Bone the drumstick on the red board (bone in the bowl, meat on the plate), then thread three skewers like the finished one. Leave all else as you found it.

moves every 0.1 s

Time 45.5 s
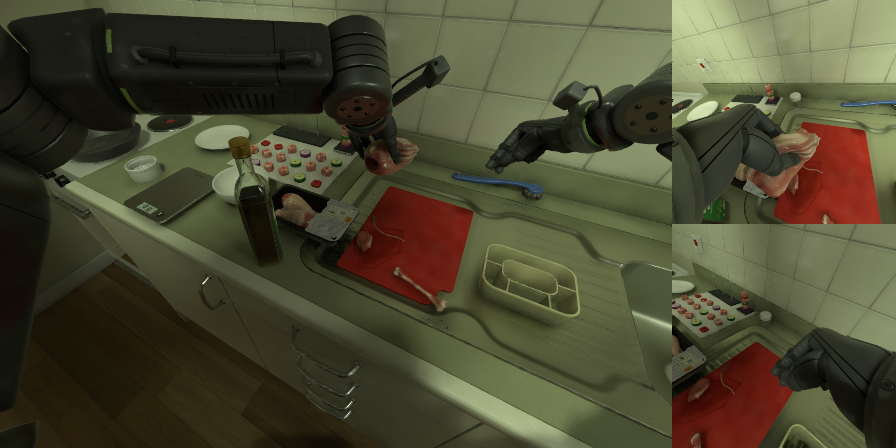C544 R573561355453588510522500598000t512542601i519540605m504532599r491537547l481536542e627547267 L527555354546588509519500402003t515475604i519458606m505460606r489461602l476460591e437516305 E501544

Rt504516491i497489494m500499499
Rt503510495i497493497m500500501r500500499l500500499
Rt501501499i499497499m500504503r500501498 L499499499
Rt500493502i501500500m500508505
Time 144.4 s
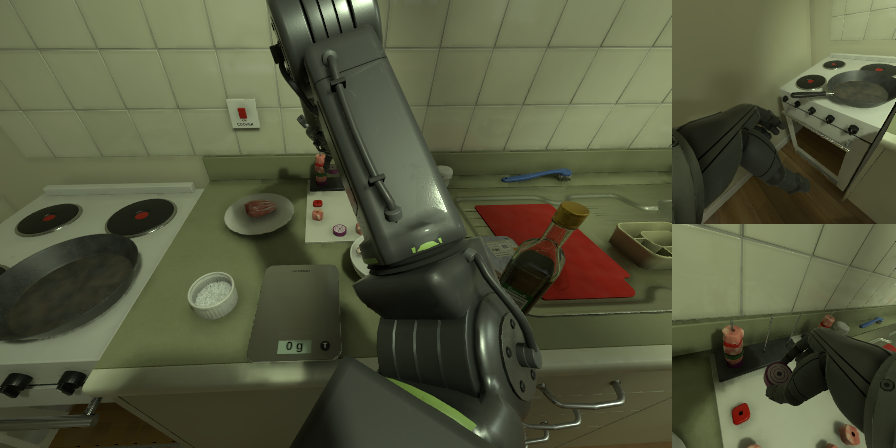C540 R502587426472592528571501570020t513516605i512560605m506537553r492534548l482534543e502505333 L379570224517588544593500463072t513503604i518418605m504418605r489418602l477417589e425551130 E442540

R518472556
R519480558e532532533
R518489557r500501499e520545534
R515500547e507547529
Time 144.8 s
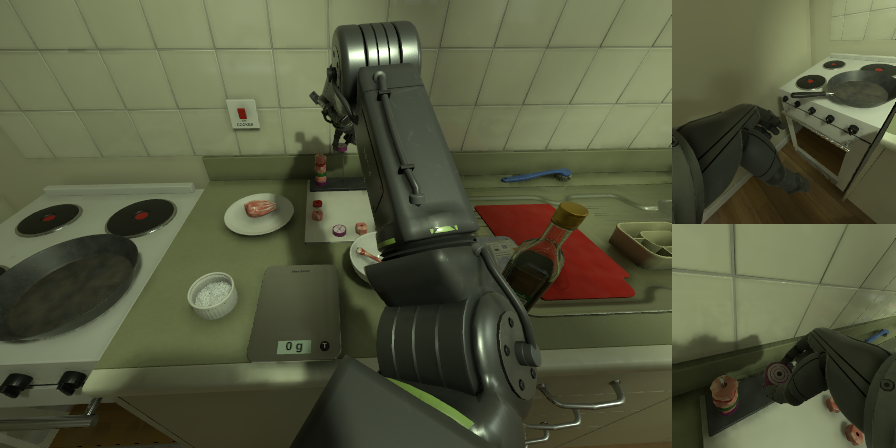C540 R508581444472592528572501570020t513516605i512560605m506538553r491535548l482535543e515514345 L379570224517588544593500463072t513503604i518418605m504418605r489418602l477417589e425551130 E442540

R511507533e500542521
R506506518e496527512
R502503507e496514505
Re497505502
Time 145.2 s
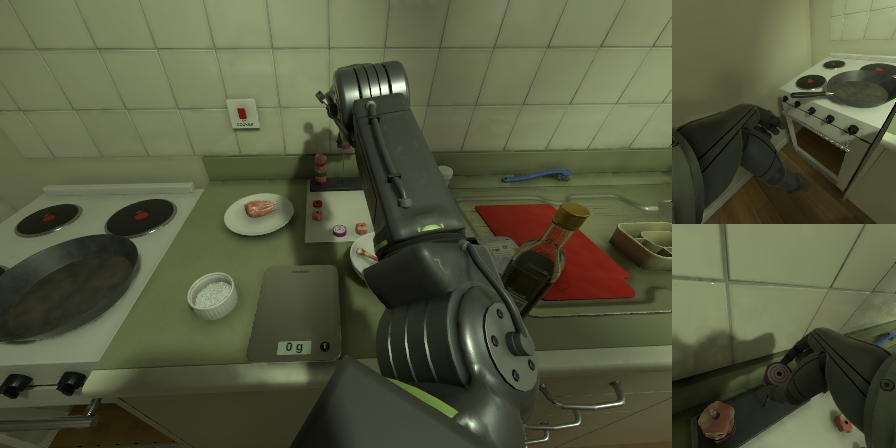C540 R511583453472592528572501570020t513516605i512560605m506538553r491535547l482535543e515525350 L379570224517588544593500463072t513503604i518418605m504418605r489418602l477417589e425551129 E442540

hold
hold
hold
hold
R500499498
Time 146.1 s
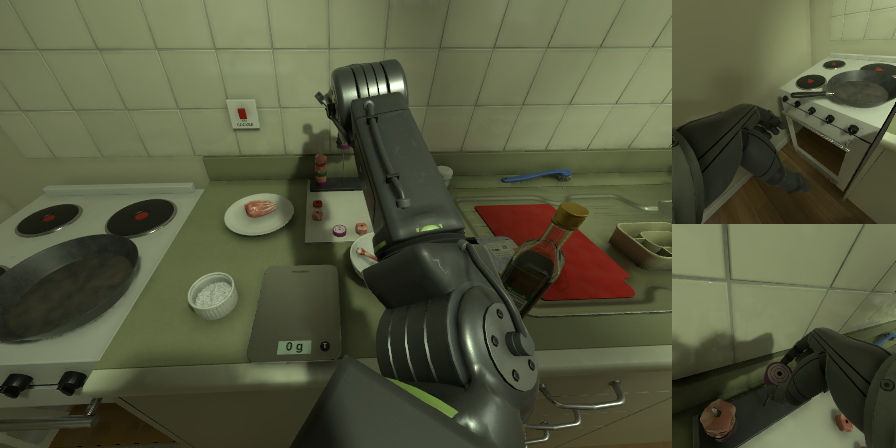C540 R510583452472591529572500570020t513517604i512560605m506538553r492536547l482535543e515525350 L379570224517588544593500463072t513503604i518418605m504418605r489418602l477417589e425551129 E442540

R500499497
R500500496
R500503496
R500507497e493504500
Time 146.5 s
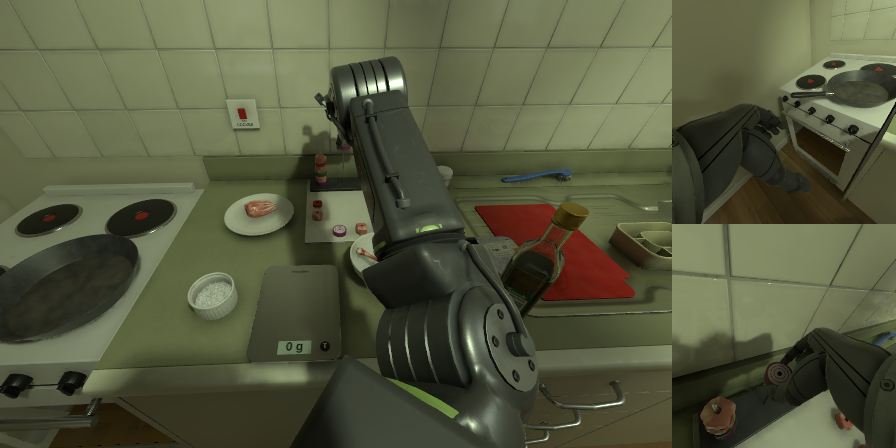C540 R510583452472591529572500570020t513517604i512560605m506538553r492536547l482535543e514524349 L379570224517588544593500463072t513503604i518418605m504418605r489418602l477417589e425551129 E442540

R500517499e489511502
R500527499e486517503
R501539499e486524505
R501546499e486530506
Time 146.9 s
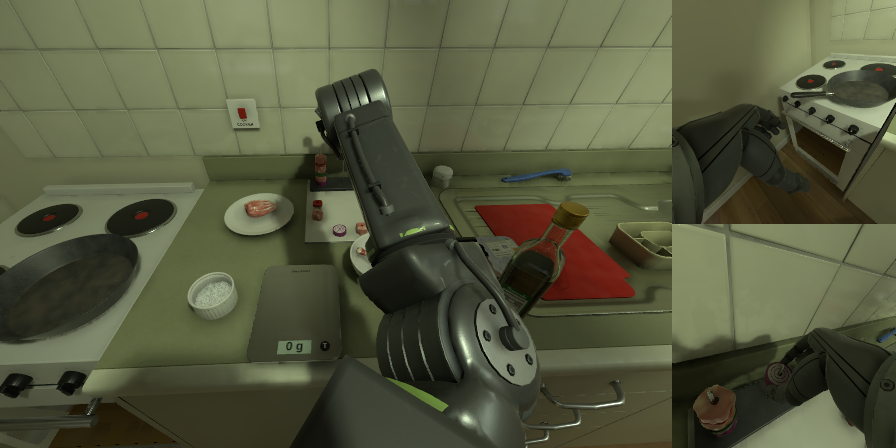C540 R510594451472591529572500570020t513517604i512560605m506538553r492536547l482535543e510529350 L379570224517588544593500463072t513503604i518418605m504418605r489418602l477417589e425551129 E442540

R501550499t499512498i502488497e487534506
R501549499e488537506
R501543498e491534505
R501534498e494529504
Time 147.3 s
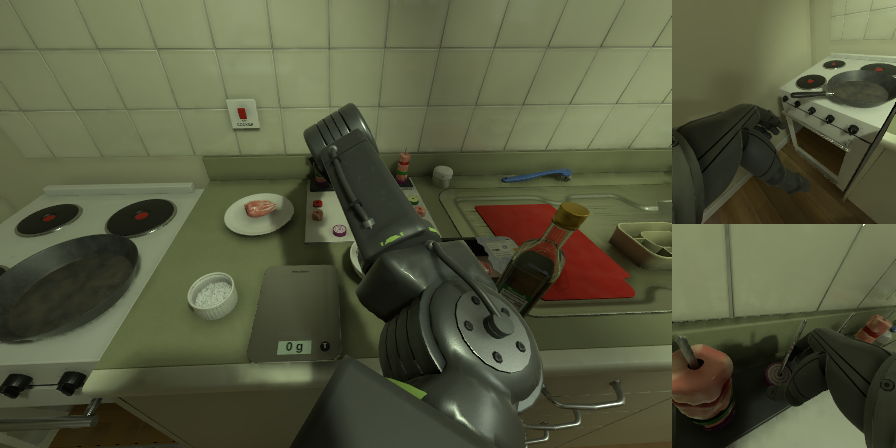C540 R510611451472592529572500570020t511516604i513560605m506538553r492536547l482535543e506541352 L379570224517588544593500463072t513503604i518418605m504418605r489418602l477417589e425551129 E442540

R501520498
hold
Rt501513498
hold
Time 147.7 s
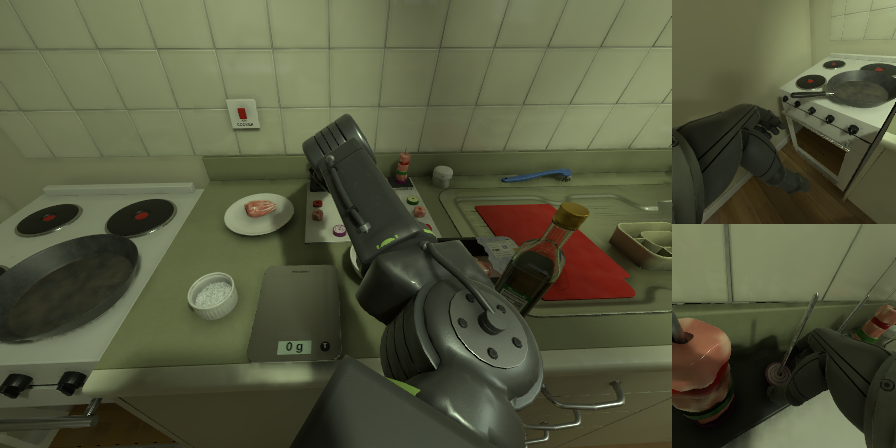C540 R510614451472591529572500570020t512516604i513560605m506538553r492536547l482535543e506545353 L379570224517588544593500463072t513503604i518418605m504418605r489418602l477417589e425551129 E442540

hold
R501499499
Rt501509498i501491498
R501500499t500503500i500497500
Rt500499500i500501500
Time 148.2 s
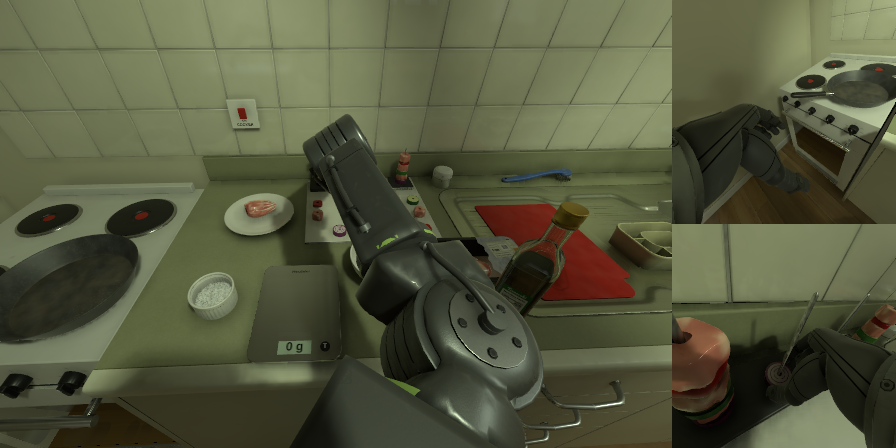C540 R510615451472591529572500570021t512516605i513561606m506538553r492536547l482535543e506545353 L379570224517588544593500463072t513503604i518418605m504418605r489418602l477417589e425551129 E442540

Rt500499500i500501500
R501498498t500498500i500501500e495502499
R508495490t500498500i500502500
R515491480t500495500i500505500m500500501r500499501l500500501
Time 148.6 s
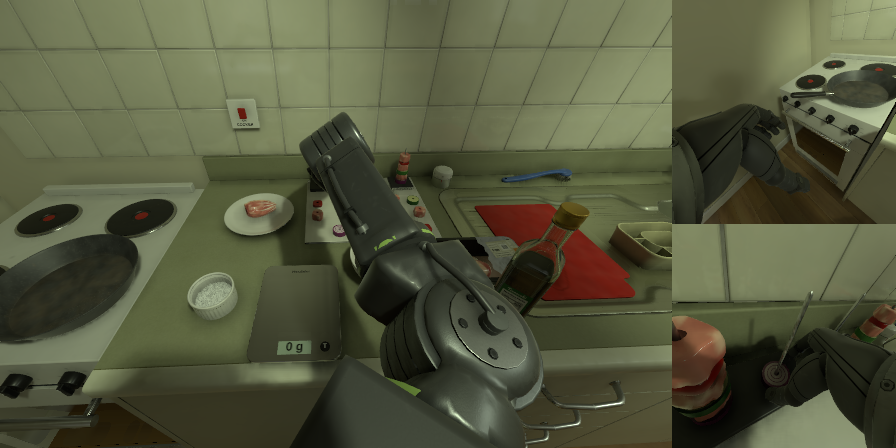C540 R511614450471591529571500570025t512513605i513563606m506538553r492536547l482535543e505544352 L379570224517588544593500463072t513503604i518418605m504418605r489418602l477417589e425551129 E442540

R518486465t500493500i500509500m500499505r500499504l501498502
R519483455m500498506r500499503l500499504
R529484455m500499506r500499506l500499503
R541488462t501499500m499500505r500499504
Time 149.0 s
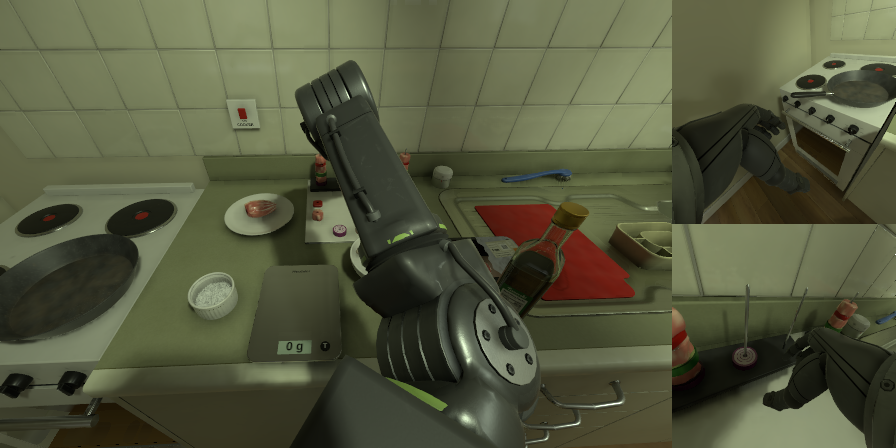C540 R518609438471591529572500570034t512507605i513571606m506536558r492534551l482533546e505527348 L379570224517588544593500463072t513503604i518418605m504418605r489418602l477417589e425551129 E442540

R552494471r500499504l500500501
R559497478m500500502r500500502l500500501
R561499482m500500501l500500501
R560499483l500500501
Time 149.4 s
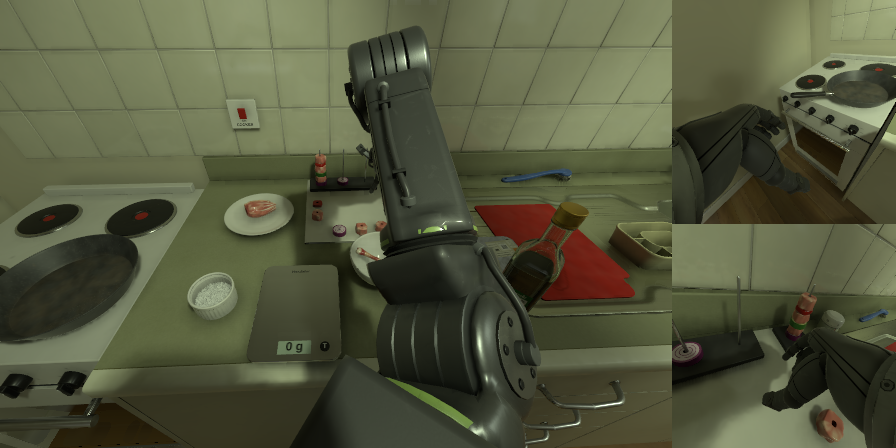C540 R539607429471591529571500570034t513507605i513572606m505536562r492534555l482533548e520517347 L379570224517588544593500463072t513503604i518418605m504418605r489418602l477417589e425551129 E442540

R549503485l500500501
R535506488l501500501
R519506493l501500502
hold
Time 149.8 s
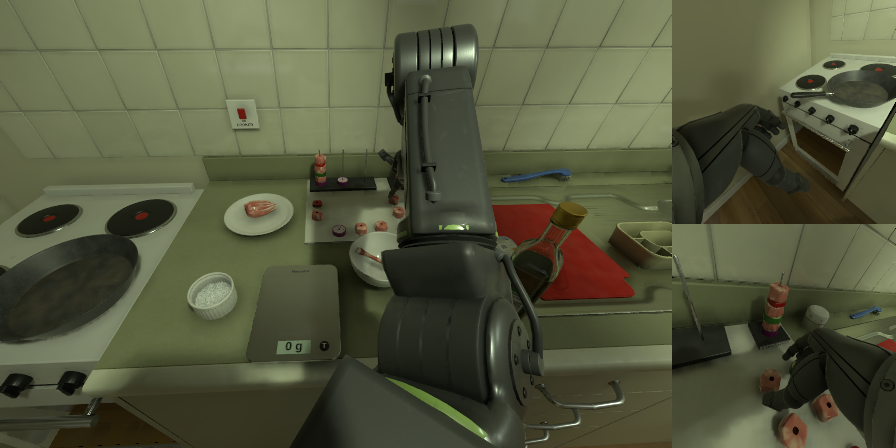C540 R550609425471591529571501570034t513507605i513572606m505536562r492534555l482533549e533516347 L379570224517588544593500463072t513503604i518418605m504418605r489418602l477417589e425551130 E442540

hold
R501499499
R501499499
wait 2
R501499500
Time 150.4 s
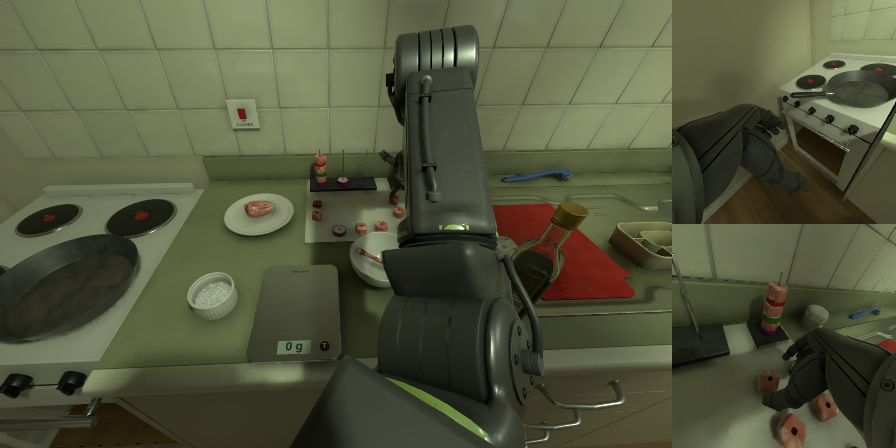C540 R551609425471591529572500570034t513507605i513572606m505536562r492534555l482533550e533516347 L379570224517588544593500463072t513503604i518418605m504418605r489418602l477417589e425551130 E442540

hold
hold
hold
R499506501t500502500i500498500
R498514503t500504500i500496500
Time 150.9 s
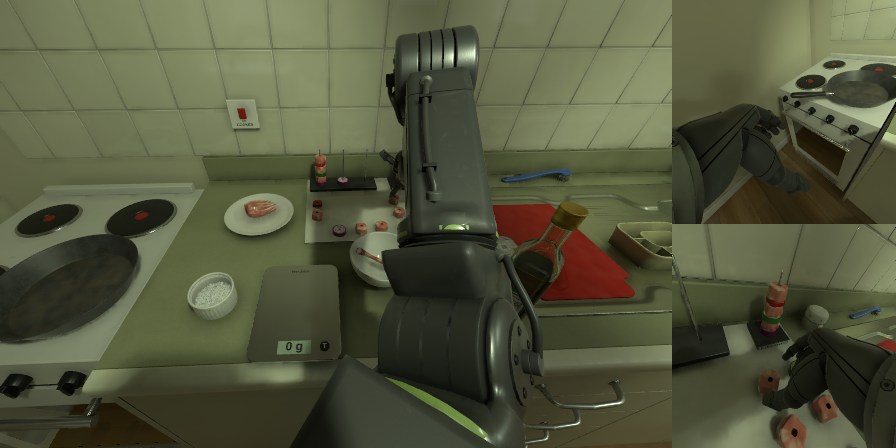C540 R551610426472591529572500570034t513507605i513571606m505536562r492534555l482533550e533516347 L379570224517588544593500463072t513503604i518418605m504418605r489418602l477417589e425551130 E442540

R497518503i500496500
R498518503t500504500i500496500
R499512501t500504500i500495500
R500507500t500504500i500495500
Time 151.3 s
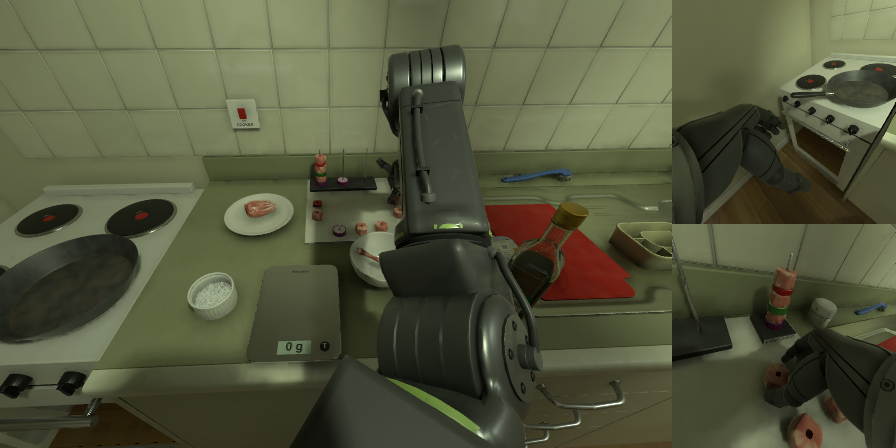C540 R550616427472592529572500570027t513512605i513566606m505536562r492534555l482533550e532521349 L379570224517588544593500463072t513503604i518418605m504418605r489418602l477417589e425551129 E442540

R500502499t500504500i500495500
Rt500504500i500494500
Rt500504500i500494500
Rt500504500i500494500
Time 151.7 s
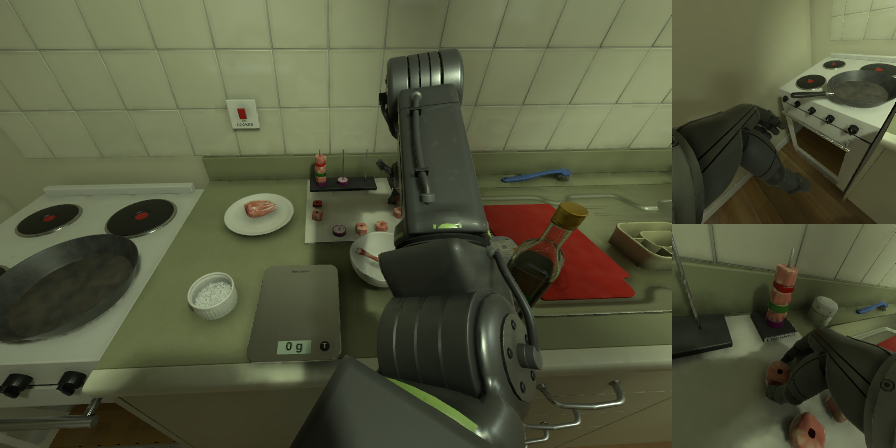C540 R550617427471591529572500570019t513516605i513560606m505536562r492534555l482533550e532522350 L379570224517588544593500463072t513503604i518418605m504418605r489418602l477417589e425551130 E442540

Rt500505500i500494500
Rt500504499i500496499
Rt500508498i501492497m500500499r500500498l500500499
R500497499t501513497i502488496m500500497l500500498
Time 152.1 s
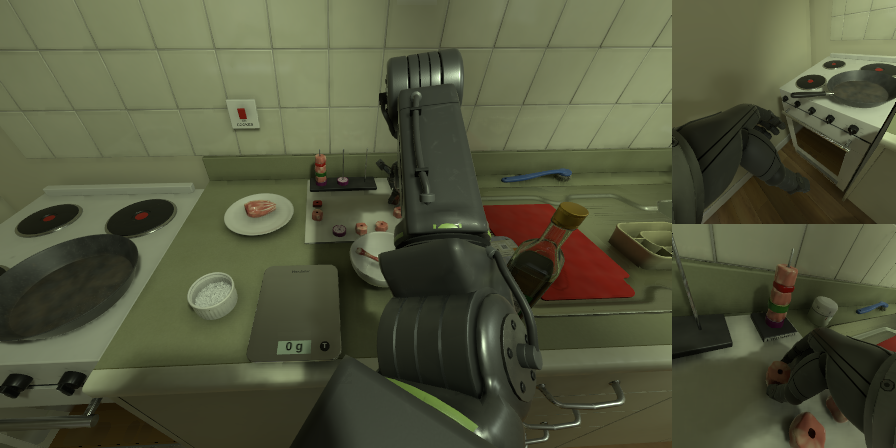C540 R550617427472591529572500570017t513518605i513558605m505536562r492534555l482533550e532522350 L379570224517588544593500463072t513503604i518418605m504418605r489418602l477417589e425551129 E442540

R499484500r500500497
R496469502m500500497l501500498
R489456507m500500497r500500498l501500498
R480451512i501488497r500500498
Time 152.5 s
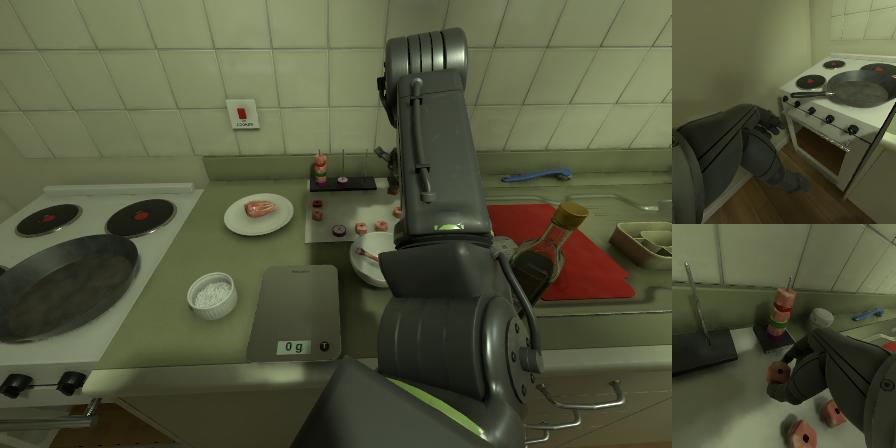C540 R547606428471591529571500570015t513519604i513557605m505537557r492534552l483533547e531517347 L379570224517588544593500463072t513503604i518418605m504418605r489418602l477417589e425551129 E442540

R471452518
R464455522m500500497r500500498l500500498
R460459525
R459461525
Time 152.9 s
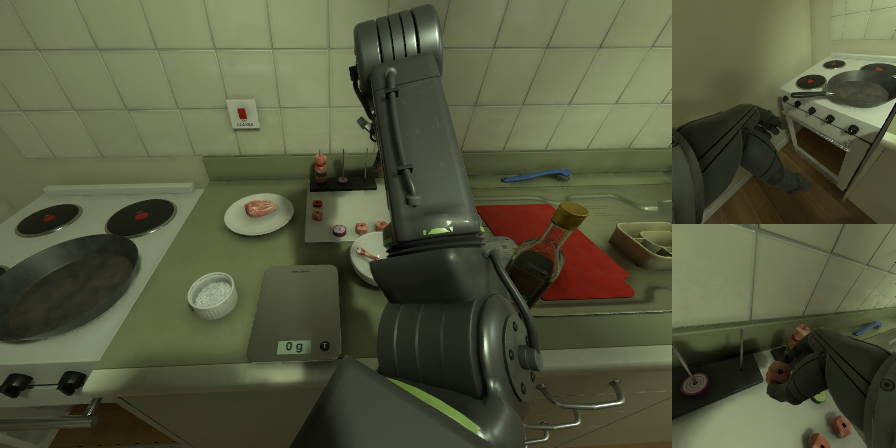C540 R535591436472592529572500570015t513518604i513557605m505537554r492534550l482533545e522512344 L379570224517588544593500463072t513503604i518418605m504418605r489418602l477417589e425551130 E442540

R458462526m500501498r500501498l500500498
R458464526e472512502
R455474527
R454486528
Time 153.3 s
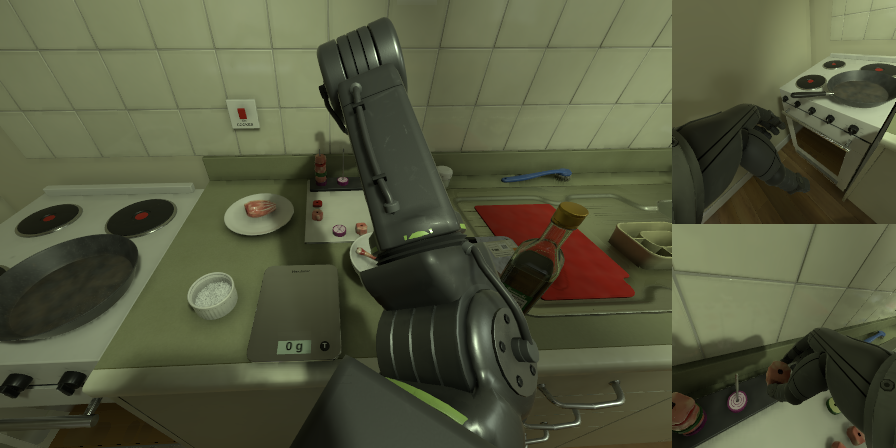C540 R522580445472592528572500570016t513518604i513557605m505538553r492535548l482533543e512516345 L379570224517588544593500463072t513503604i518418605m504418605r489418602l477417589e425551130 E442540

R461499523r499501499l500501500
R473506517
R487506508
R496503503
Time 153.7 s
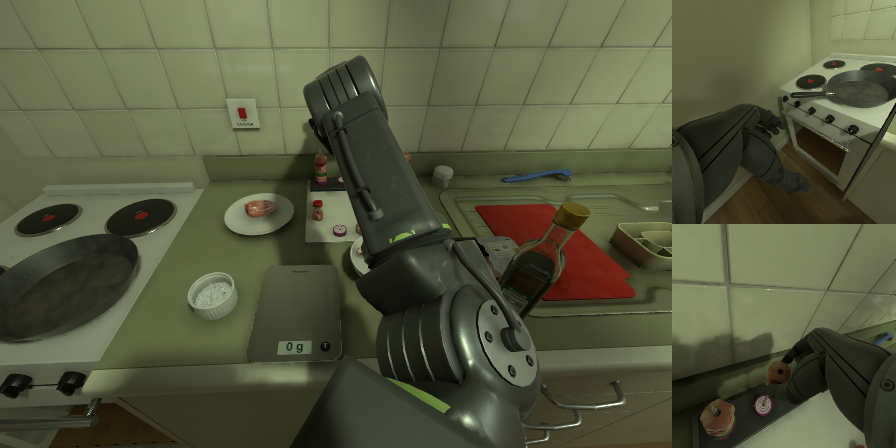C540 R510581452472592528572500570016t513518604i513557605m505538553r491535548l482534543e508525348 L379570224517588544593500463072t513503604i518418605m504418605r489418602l477417589e426551129 E442540

hold
hold
hold
R500499498
R500500498
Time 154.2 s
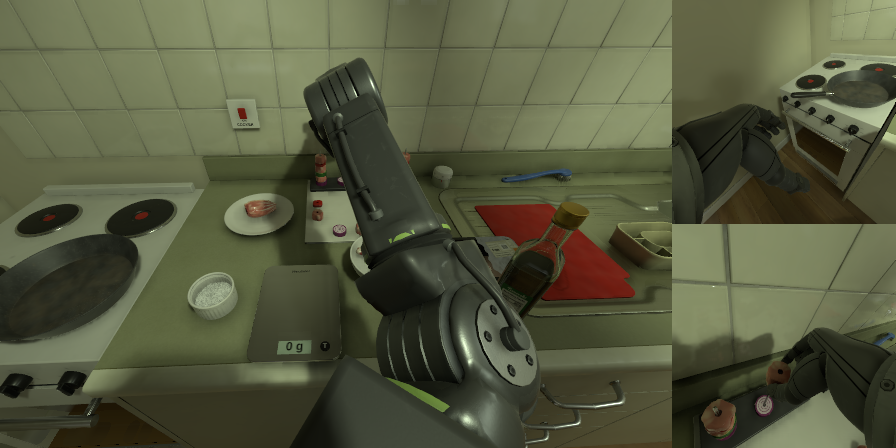C540 R510582452472591529572500570016t513518604i513557605m505538553r491535548l482534543e508526349 L379570224517588544593500463072t513503604i518418605m504418605r489418602l477417589e425551129 E442540

R500503498
R501509498
R501522498
R501536499
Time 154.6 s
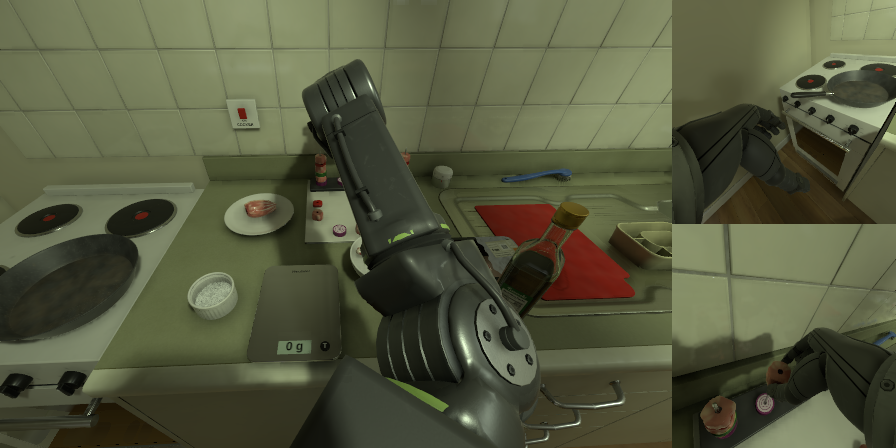C540 R510584452471591529572500570016t513518604i513557605m505538553r491535548l482534543e507527349 L379570224517588544593500463072t513503604i518418605m504418605r489418602l477417589e425551129 E442540

R501550499
R501557499
R501554499
R501545498
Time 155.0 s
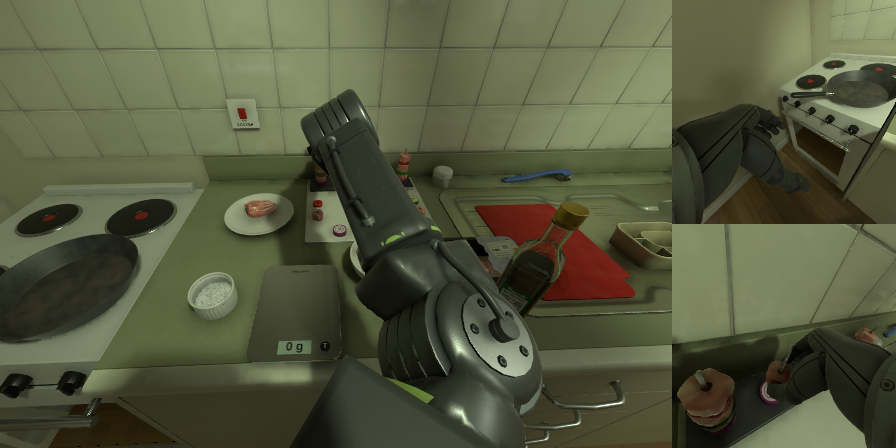C540 R510603452472592529572500570016t513519604i513557605m505538553r491535548l482534543e506537351 L379570224517588544593500463072t513503604i518418605m504418605r489418602l477417589e425551129 E442540

R501528498
hold
hold
hold
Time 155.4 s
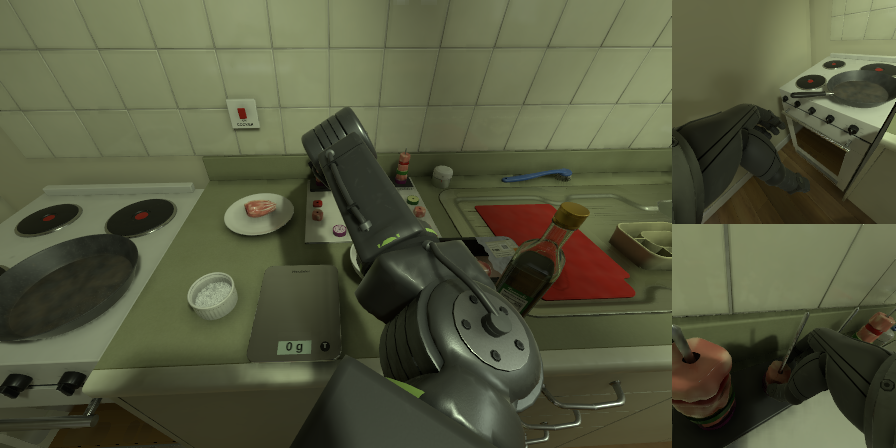C540 R510611451472591529572500570016t513519604i513557605m505538553r491535548l482534543e506542352 L379570224517588544593500463072t513503604i518418605m504418605r489418602l477417589e425551129 E442540

hold
hold
R501500499t501506499i501494499
Rt500501500i500500501
Rt500499500i500501500
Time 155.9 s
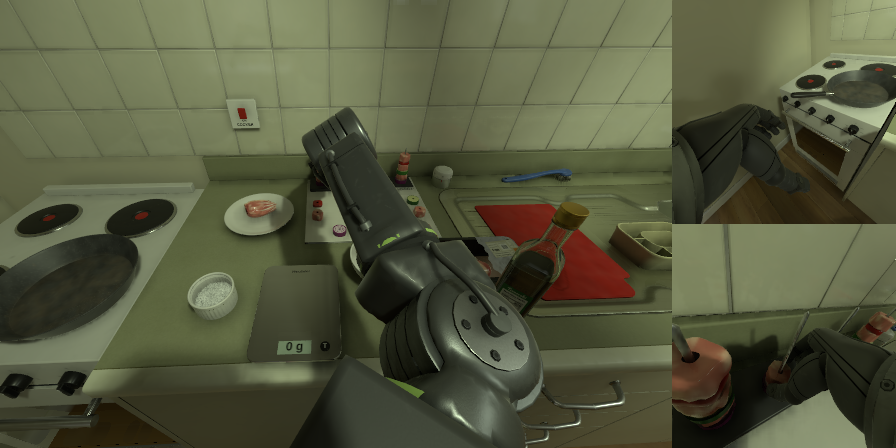C540 R510611451472591529572500570017t513518604i513558606m505538553r491535548l482534543e506542352 L379570224517588544593500463072t513503604i518418605m504418605r489418602l477417589e425551129 E442540

R502498497t500498500i500501500
R509495490t500498500i500502499
R516493479t500497500i500502500
R519492463t500492500i500509500m500499503r500499502l500499502
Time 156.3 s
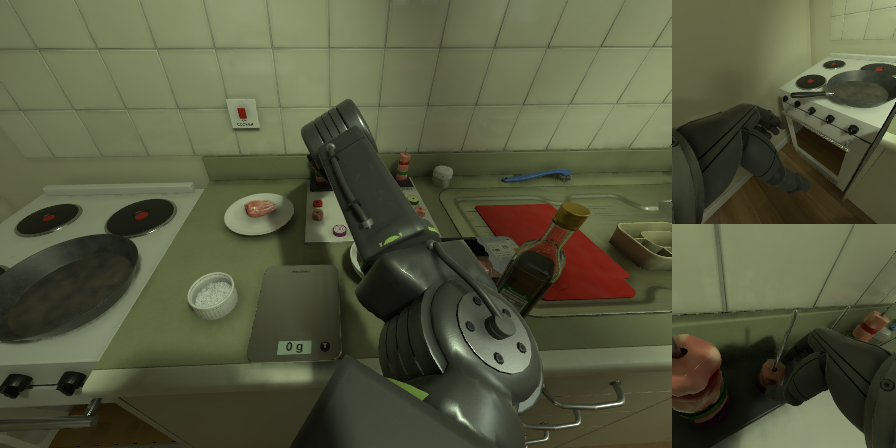C540 R513610449471591529572500570020t513516605i513560605m505538553r491535548l482534543e506538351 L379570224517588544593500463072t513503604i518418605m504418605r489418602l477417589e425551129 E442540

R521493453t500490500i500512500m500499506r500499505l500499504
R532494455m500499506
R546496466m500500505
R558499477i500502500m500500504r500500502l501500501
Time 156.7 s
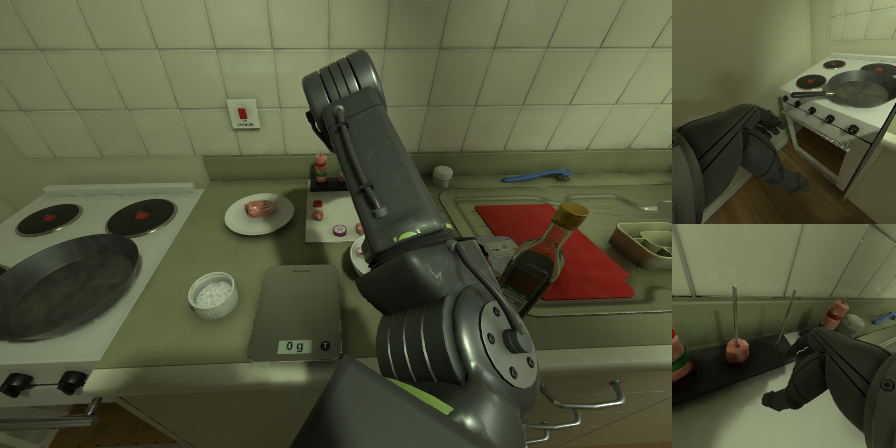C540 R523608435471591529572500570035t513506605i513571605m505536559r491534552l482533547e509522348 L379570224517588544593500463072t513503604i518418605m504418605r489418602l477417589e426551130 E442540

R563500483l501500501
R565501486r500500502l500500501
R564500486l500500501
R564500486l500500501
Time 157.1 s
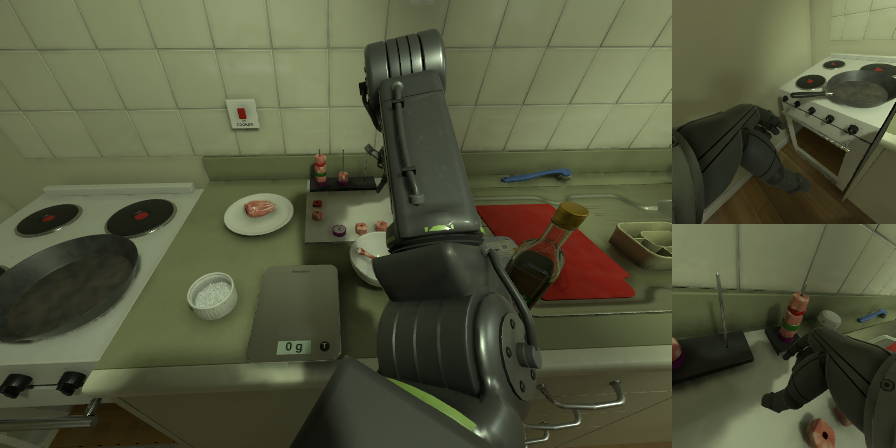C540 R545608429471591529571500570036t513505605i513572605m505536562r491534554l482533548e528517347 L379570224517588544593500463072t513503604i518418605m504418605r489418602l477417589e425551129 E442540

R561500487r500500501l500500501
R551504489
R538507491l501500501
R521506495l501500501
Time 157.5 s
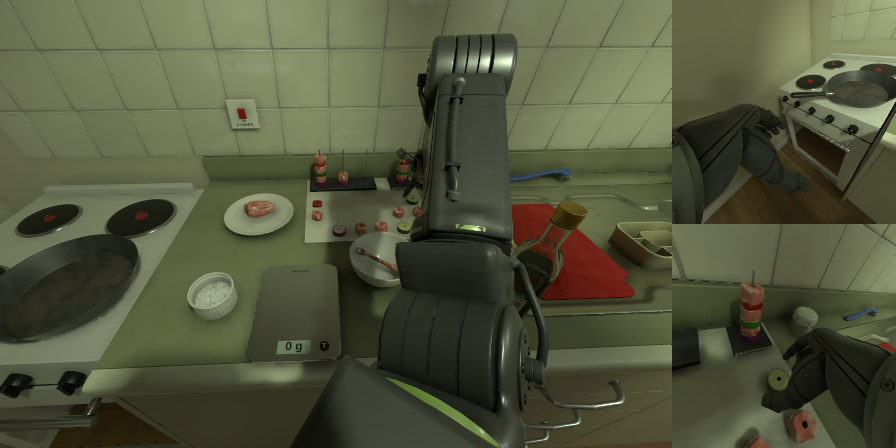C540 R563609426471591529571501570036t513505605i513572605m505536562r491534555l482533549e544517346 L379570224517588544593500463072t513503604i518418605m504418605r489418602l477417589e425551130 E442540

R509503497
hold
hold
hold
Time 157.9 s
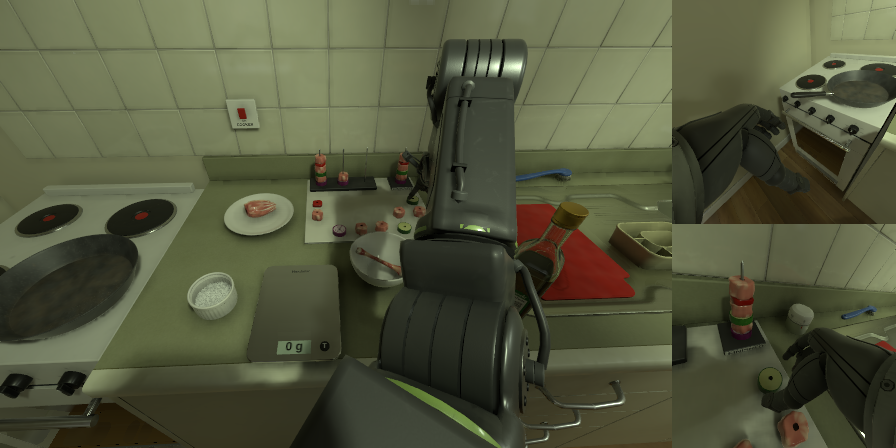C540 R565610425471591529571500570036t513505605i513572605m505536562r491534555l482533550e546518345 L379570224517588544593500463072t513503604i518418605m504418605r489418602l477417589e425551130 E442540

R500506502t500503500i500497500
R499514505t500505500i500495500
R498519507
R498518506t500504500i500495500
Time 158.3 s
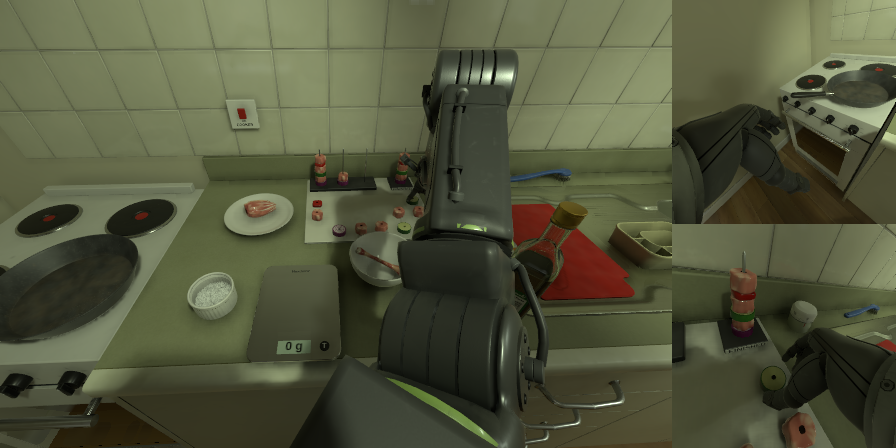C540 R565614427471592528571500570030t513509605i513568605m505536562r491534555l482533550e546522347 L379570224517588544593500463072t513503604i518418605m504418605r489418602l477417589e425551130 E442540

R499512503t500504500i500495500
R501507500t500504500i500495500
Rt499504500i500495500
Rt499504500i500495500
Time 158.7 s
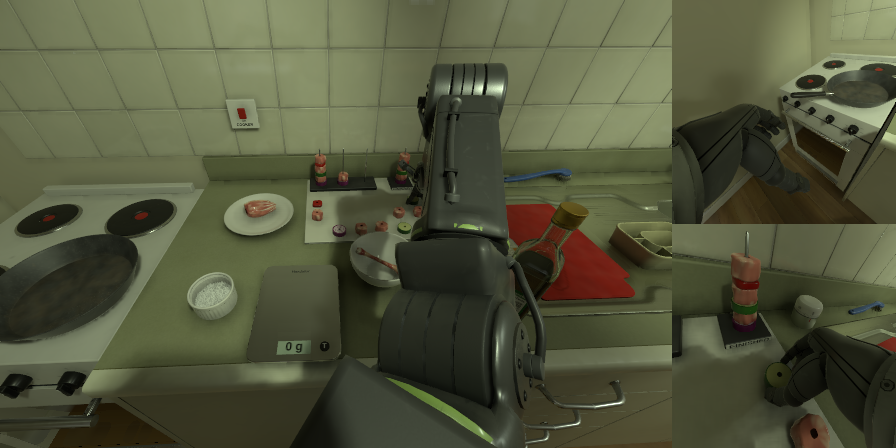C540 R564617428472591529572500570024t513513605i513563605m505536562r491534555l482533550e546525349 L379570224517588544593500463072t513503604i518418605m504418605r489418602l477417589e425551129 E442540

Rt500504500i500495500
R500499499t500501500i500499500
Rt501505499i501495499
R500497499t501510499i501490498m500500498r500500498l500500498
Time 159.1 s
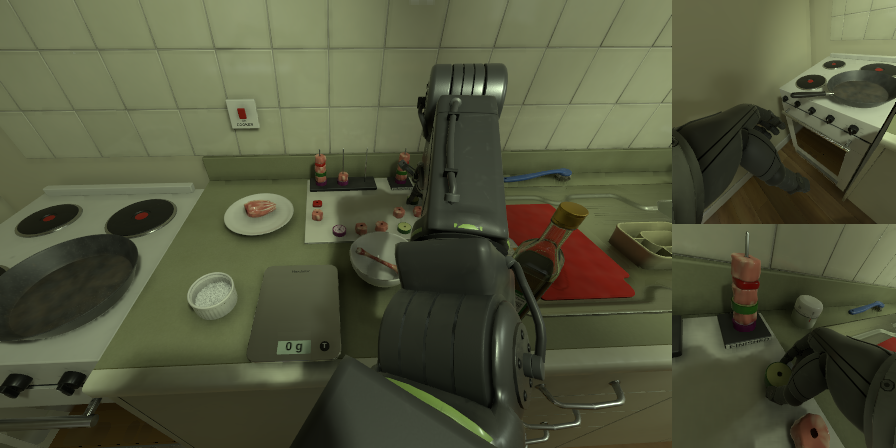C540 R564617428472591529572500570020t513515604i513560605m505536562r491534555l482533550e546525349 L379570224517588544593500463072t513503604i518418605m504418605r489418602l477417589e425551129 E442540

R499484499t501512498i501488497m500500497
R496469501r500500498l501500498
R486457505t500513497i501487497m500500497r500500498l501500498
R476453510r500500498
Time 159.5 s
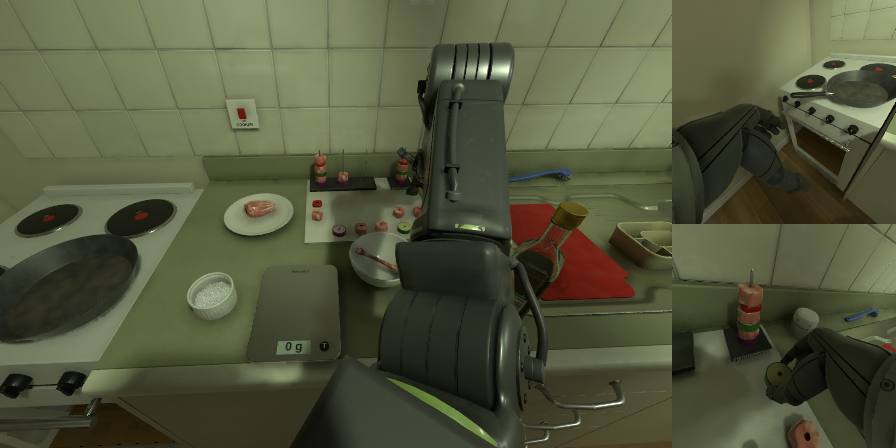C540 R563609429471591529572500570019t513516604i512559605m505536559r491534553l483533548e544519346 L379570224517588544593500463072t513503604i518418605m504418605r489418602l477417589e425551129 E442540

R464457515m500500497r500500498l500500498
R456463519t501512498i502487497r500500498l500500498
R452467520e457494501
R451468521m500500498r500500498l500501498e457497500
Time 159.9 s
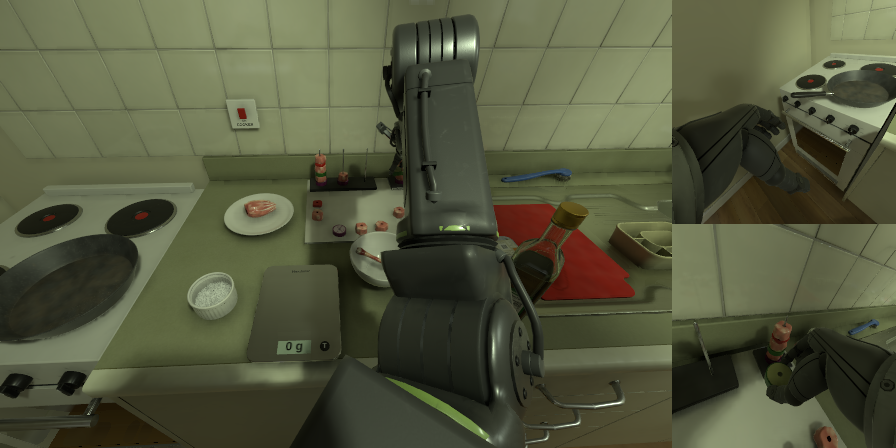C540 R547594436472592529572500570018t512516604i512559605m505536556r492534550l482533545e532514345 L379570224517588544593500463072t513503604i518418605m504418605r489418602l477417589e425551130 E442540

R450468521e460501500
R450469521
R451470521i502488497m500501498r500501498l500501499
R450472521
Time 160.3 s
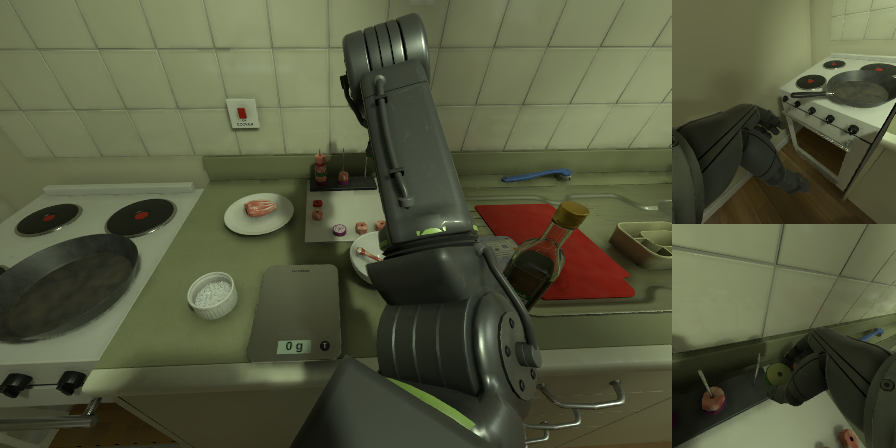C540 R531585443472592528572500570019t512516604i512559605m505537554r492534549l482534544e519514345 L379570224517588544593500463072t513503604i518418605m504418605r489418602l477417589e425551130 E442540

R449480522
R450490522
R459501518
R471507512
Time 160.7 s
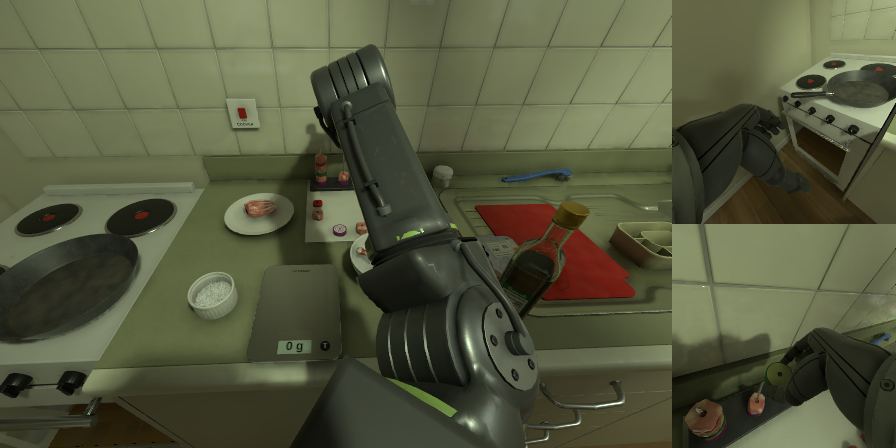C540 R513581451472592528572500570019t512516604i513559605m505537553r492535548l482535543e510522348 L379570224517588544593500463072t513503604i518418605m504418605r489418602l477417589e425551129 E442540

R485506506
hold
hold
hold
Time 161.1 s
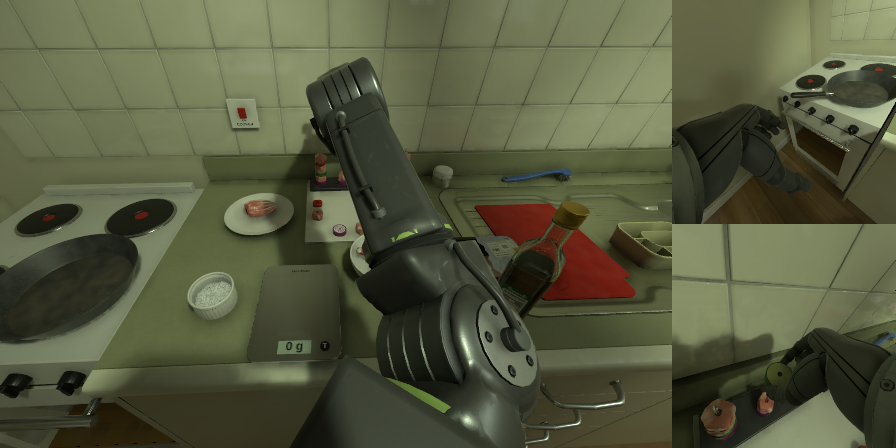C540 R510582452472592529572500570019t512516604i513559605m505537553r492535548l482535543e508526349 L379570224517588544593500463072t513503604i518418605m504418605r489418602l477417589e425551129 E442540

hold
R500500499
R500501499
R500504498
R501509498
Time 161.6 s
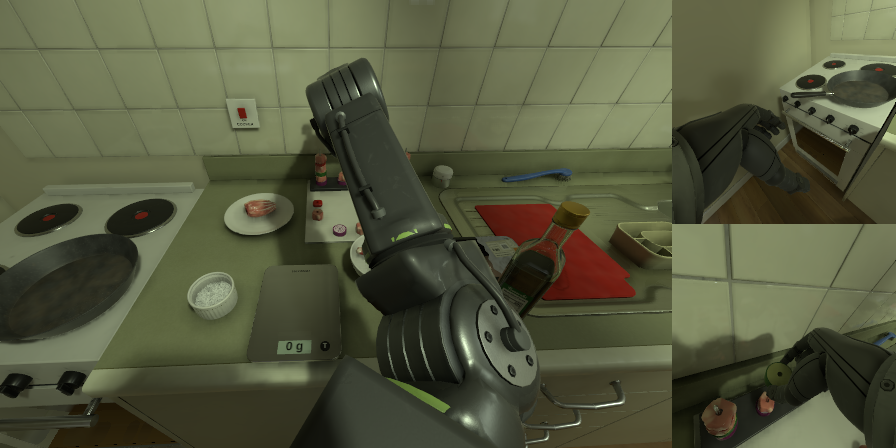C540 R510582452472591529572500570019t512516604i513559605m505537553r492535548l482535543e508526349 L379570224517588544593500463072t513503604i518418605m504418605r489418602l477417589e425551129 E442540

R501519498
R501529499
R501540499
R501546499
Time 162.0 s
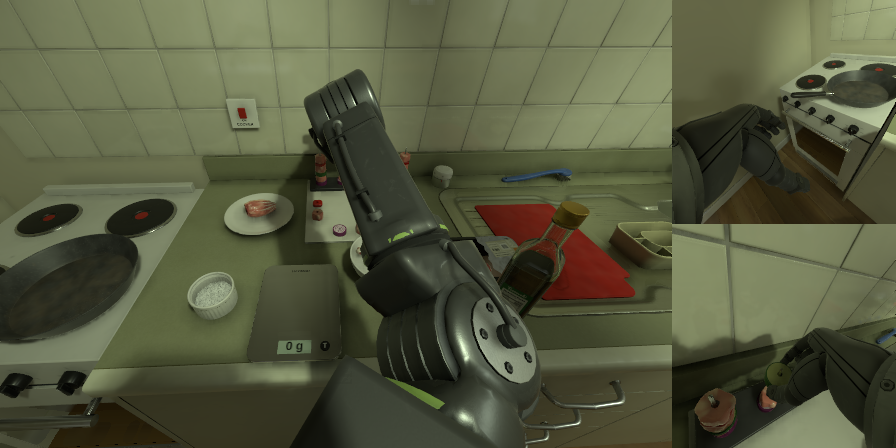C540 R510592452472592529572500570019t512516604i513559605m505537553r492535548l482535543e507531350 L379570224517588544593500463072t513503604i518418605m504418605r489418602l477417589e425551129 E442540

R501543499
R501535499
R501521499
hold
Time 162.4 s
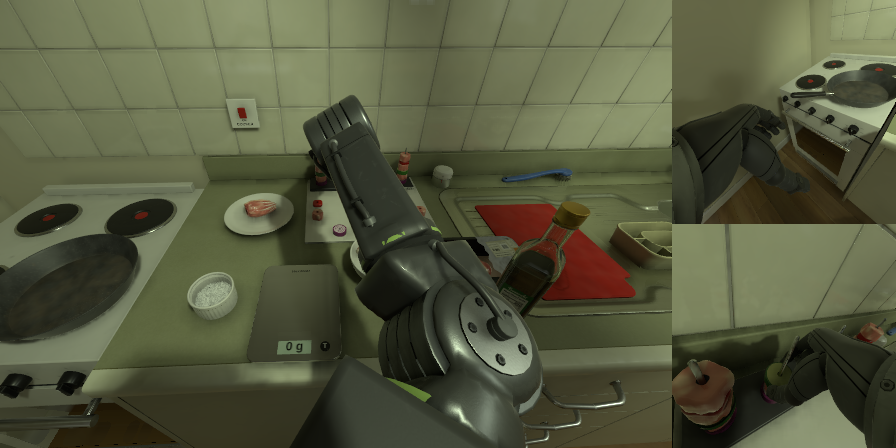C540 R510604452472592529572500570019t512516604i513559605m505537553r492535548l482535543e506538352 L379570224517588544593500463072t513503604i518418605m504418605r489418602l477417589e425551129 E442540

hold
hold
hold
hold
R501500499t501506499i501494499
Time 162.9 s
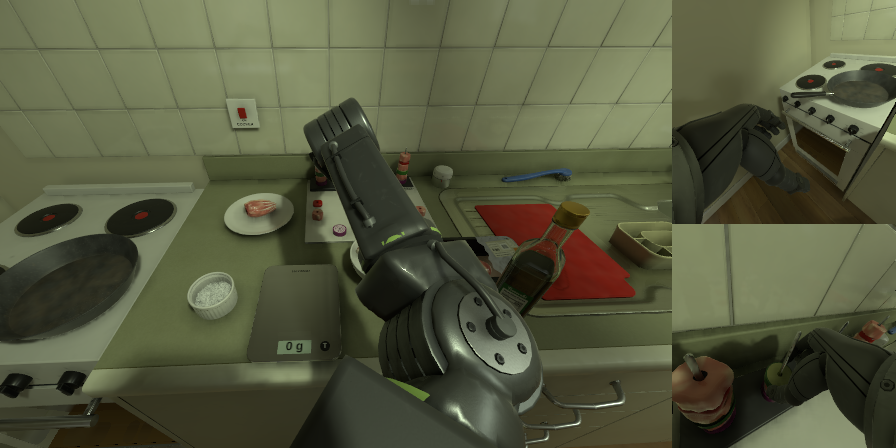C540 R510606452472591529572500570019t512516604i513559605m505537553r492535548l482535543e507539352 L379570224517588544593500463072t513503604i518418605m504418605r489418602l477417589e425551129 E442540

Rt500499500i500499500
Ri500501500
R502498497t500499500i500502500
R509496489t500499500i500502500
